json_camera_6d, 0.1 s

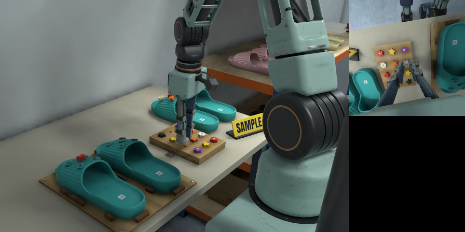R 27 47 1037, -5 90 43, -53 34 -78, 21. Base. Camera 535, 5 -91 -42
{"arm": {"position": [0.027, 0.047, 1.037], "rotation": [0.848, 0.263, -0.461, -0.529, 0.341, -0.778], "gripper": 0.021}, "base": [0.000, 0.000, 0.000]}

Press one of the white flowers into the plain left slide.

{"arm": {"position": [0.011, 0.024, 1.015], "rotation": [0.839, 0.243, -0.487, -0.544, 0.358, -0.759], "gripper": 0.000}, "base": [0.000, 0.000, 0.000]}
